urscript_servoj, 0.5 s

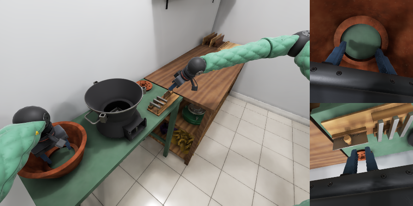R joints 116 52 -120 113 -107 57 -120, 830 -257 123, 53 7 -84, -12 99 0, 19. L joints 97 47 -104 81 -84 82 -141, 911 372 39, 0 0 -100, -11 99 0, 68. Torso joints 522. Base. Camera 443 329 595, 50 -57 -66, -72 -69 6
servoj([2.0332, 0.9099, -2.0896, 1.9646, -1.8662, 0.9862, -2.1013]) # right
rq_move(212) # right
servoj([1.7016, 0.8147, -1.8085, 1.4098, -1.4622, 1.4357, -2.4560]) # left
rq_move(97) # left
set_torso([0.522])
set_base([0.000, 0.000, 0.0000])

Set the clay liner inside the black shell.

servoj([1.9972, 0.9704, -2.1090, 1.9712, -1.9190, 0.9482, -2.1387]) # right
rq_move(172) # right
servoj([1.7011, 0.8141, -1.8086, 1.4087, -1.4621, 1.4356, -2.4563]) # left
set_base([0.000, 0.000, 0.0004])
